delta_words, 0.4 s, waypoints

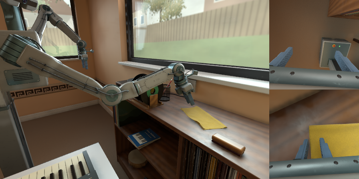R 305 312 725, 44 90 -1, 15 -8 -98, 28. L -473 174 1307, 0 100 0, 53 0 -85, 110. Camera 355, -1 30 95, 100 3 0

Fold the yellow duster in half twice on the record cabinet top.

R down 29 near 1 tipaway 0 L right 0
